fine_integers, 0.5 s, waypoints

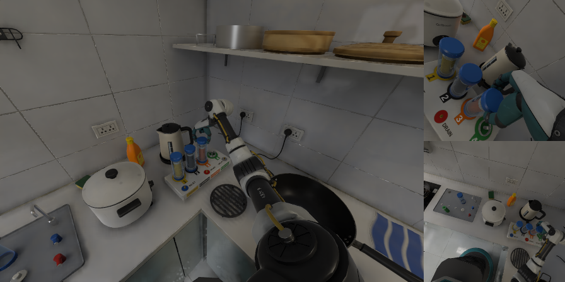R 560 -498 1005, 0 0 -100, 91 41 0, 50, tips 15 14 124, 24 78 125, 7 79 125, -10 43 55, -22 42 51. Base. Head -45 34. Camera 71 -67 1465, 57 -59 -58, -71 -71 2
55993,-49759,100542,17010,26411,-82,4955,1466,1411,12419,2376,7818,12527,706,7913,12527,-982,4313,5549,-2196,4222,5079,0,0,0,-7867,5913

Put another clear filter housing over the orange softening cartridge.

56126,-49861,100095,23675,20687,-55,3499,1686,4027,11900,2281,6476,12316,685,6716,12281,-992,4334,5518,-2149,4180,5119,9,-1,4,-7855,5916
